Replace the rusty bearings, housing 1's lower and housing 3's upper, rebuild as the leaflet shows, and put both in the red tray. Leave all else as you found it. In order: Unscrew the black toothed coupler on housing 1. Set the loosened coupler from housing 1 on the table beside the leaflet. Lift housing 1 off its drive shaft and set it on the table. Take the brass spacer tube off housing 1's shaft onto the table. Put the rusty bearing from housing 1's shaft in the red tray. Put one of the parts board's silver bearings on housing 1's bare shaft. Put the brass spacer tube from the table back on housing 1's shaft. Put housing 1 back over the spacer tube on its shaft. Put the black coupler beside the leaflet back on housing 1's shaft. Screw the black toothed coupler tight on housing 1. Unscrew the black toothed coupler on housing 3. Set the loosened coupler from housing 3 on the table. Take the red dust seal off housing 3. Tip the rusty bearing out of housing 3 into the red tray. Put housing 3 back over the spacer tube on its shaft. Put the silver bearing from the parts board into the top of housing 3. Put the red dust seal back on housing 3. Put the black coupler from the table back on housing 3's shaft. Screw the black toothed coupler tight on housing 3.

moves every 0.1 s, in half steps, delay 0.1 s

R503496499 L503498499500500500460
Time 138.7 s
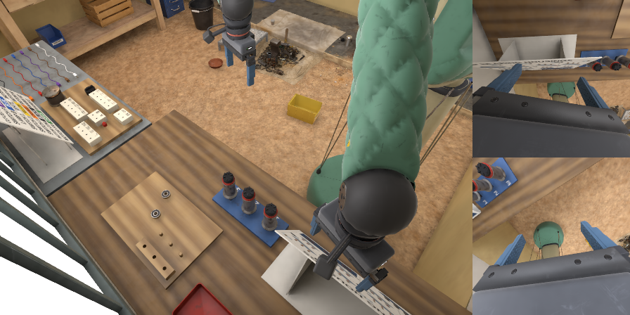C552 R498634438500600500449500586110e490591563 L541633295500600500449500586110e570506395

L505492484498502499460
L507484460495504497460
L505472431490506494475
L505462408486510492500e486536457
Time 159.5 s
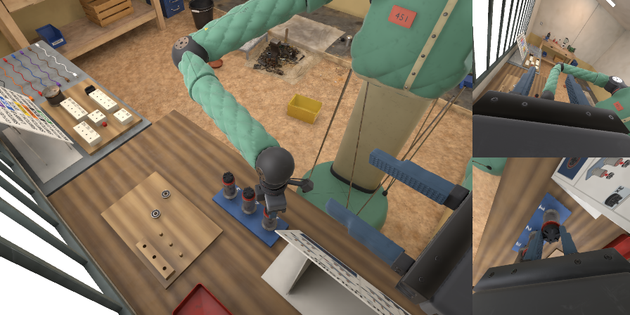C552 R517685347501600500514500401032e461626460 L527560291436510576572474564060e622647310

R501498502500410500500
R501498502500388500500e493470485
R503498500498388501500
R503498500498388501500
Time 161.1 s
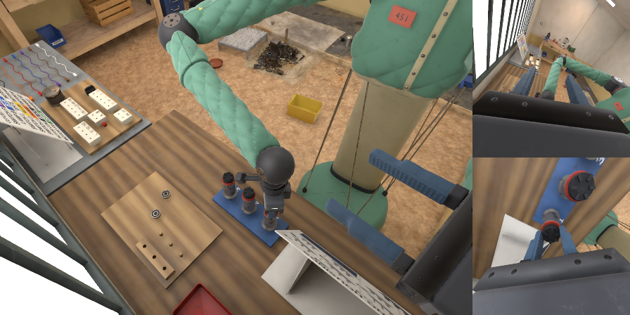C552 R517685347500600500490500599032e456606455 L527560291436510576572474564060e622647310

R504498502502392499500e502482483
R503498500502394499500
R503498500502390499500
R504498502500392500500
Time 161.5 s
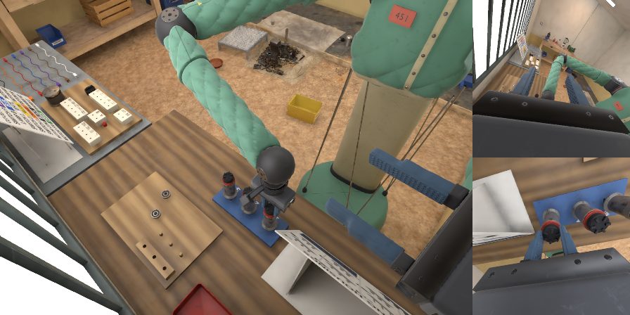C552 R517685347500600500414500552032e456600453 L527560291436510576572474564060e622646310

R504498502499394498500
R504498502499392498500e503486485
R503498500502398499515
R503498500502438499508
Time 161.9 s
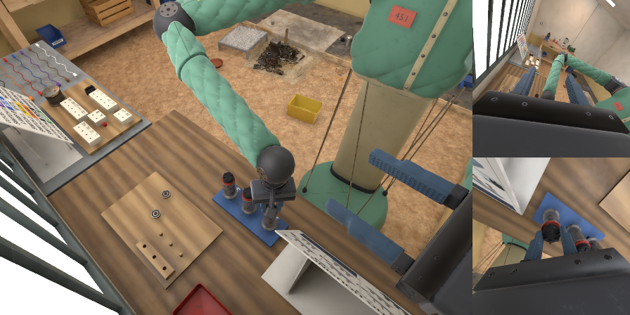C552 R517685347500600500403500476032e456596452 L527560291436510576572474564060e622647310

hold
R503496500500498500500
hold
hold
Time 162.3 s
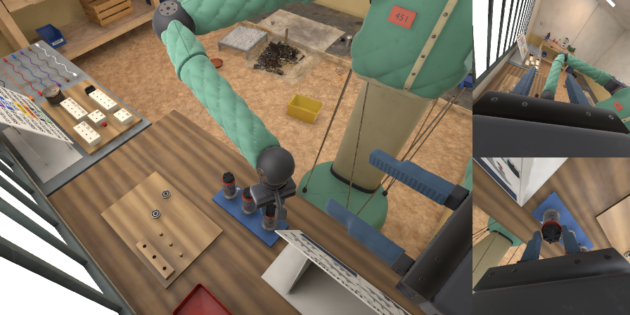C552 R517685347500600501406500466040e456595452 L527560291436510576572474564060e622647310

hold
R501498502500544500500
R501498502500590500500
R504498502500606500500e503520497
R504498502500606500500
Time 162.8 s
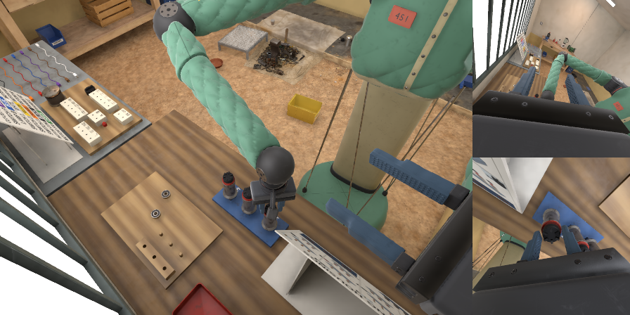C552 R517685347500600501400500509040e456598453 L527560291436510576572474564060e622647310

R503496500500608500500
R501498502500608500500
R501498502501608502500
R501496502501606502500
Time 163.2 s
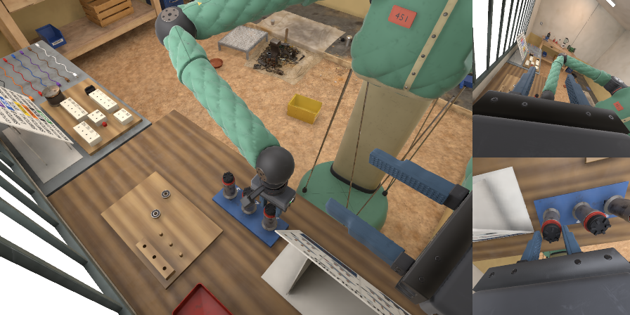C552 R517685347501600500431500572040e456601454 L527560291436510576572474564060e622647310

R503498500498606501500e505520496
R503498500498608501500
R503496500500606500500
R503498500500608500500
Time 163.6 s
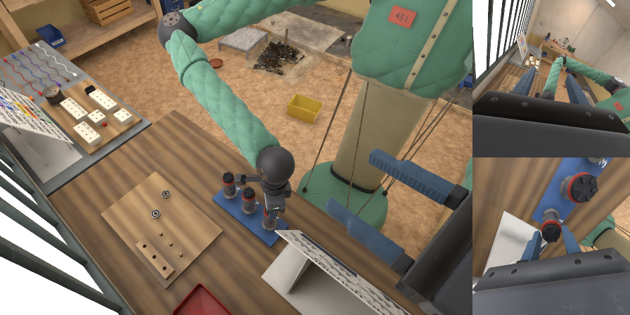C552 R517685347500600500515500599040e457607455 L527560291436510576572474564060e622647310

R503498503500608500500
R501496502500608500500
R501498502500610500500e507526496
R503498500501606502500
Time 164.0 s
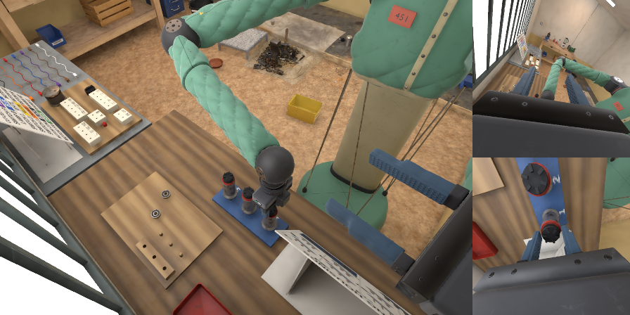C552 R517685347501600500582499557040e457612457 L527560291436510576572474564060e622647310

R504498502501610502500
R503498500500610500500
R503498500498608501500e509528498
R503496500501608502500
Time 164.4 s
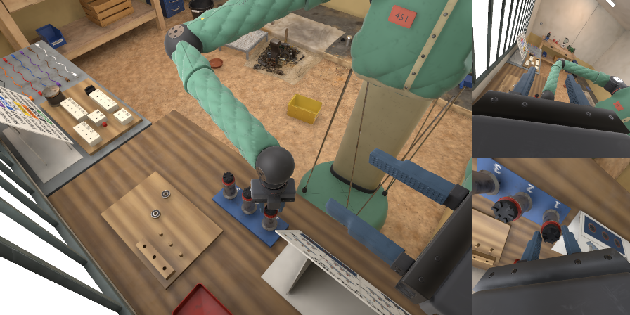C552 R517685347501600500598499479040e458617458 L527560291436510576572474564060e622647310

R503496500500612500500
R503498500500612500500
R501498502501612502500e510530497
R503498500501604502460
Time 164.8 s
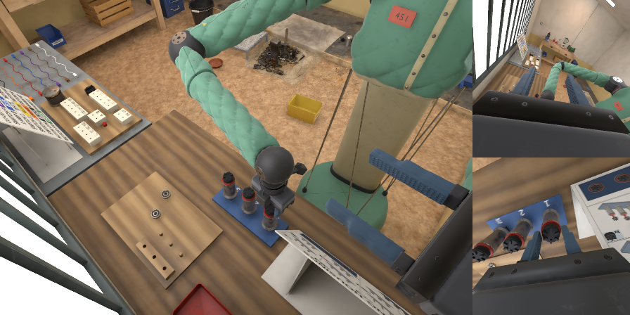C552 R517685347501600500558500418040e460623460 L527560291436510576572474564060e622647310

R504498502500566500500
R503498500500522500500
R501498502
R501498502500492500500
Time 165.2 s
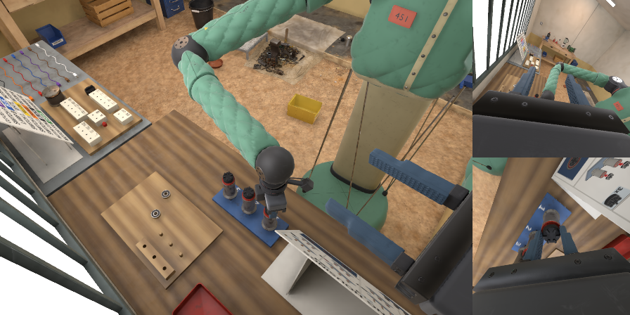C552 R517685347501600500511500401033e461626460 L527560291436510576572474564060e622646310

R503498500498452501500
R503498500498410501500
R503498500500390500500e493470485
R503498500500386500500
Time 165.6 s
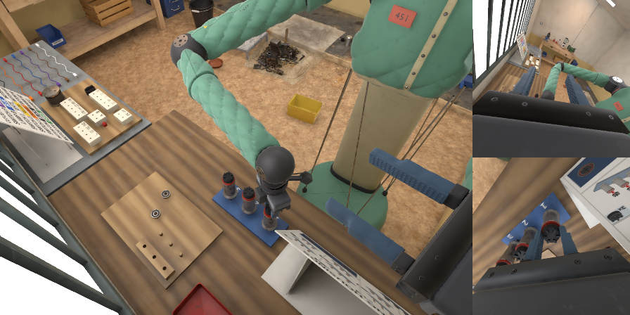C552 R517685347500600500545500410033e460624460 L527560291436510576572474564060e622646310

R503498500498388501500
R503498500499390498500
R503498500499394498500
R503498500499390498500e497476487
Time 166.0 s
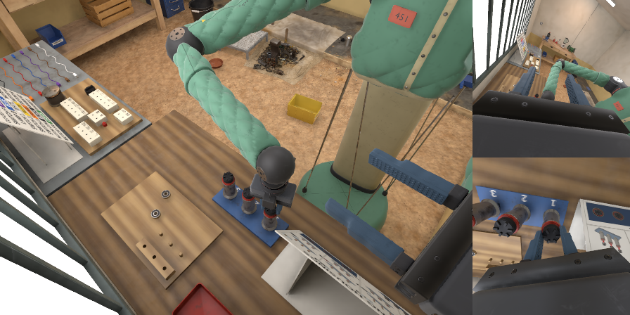C552 R517685347500600501596500473033e458617458 L527560291436510576572474564060e622647310

R503498500499390498500
R504498499499392498500
R504498499500394500500
R504498502500392500500
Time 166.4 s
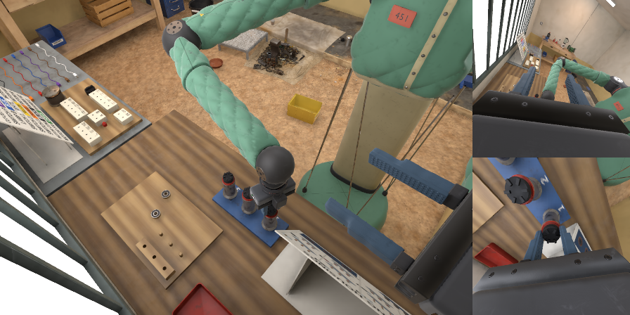C552 R517685347500600500580500560033e457610456 L527560291436510576572474564060e622647310

R504498502499390498500e500478484
R503498500500392497500
R503498500500394500500
R504498502500390500500
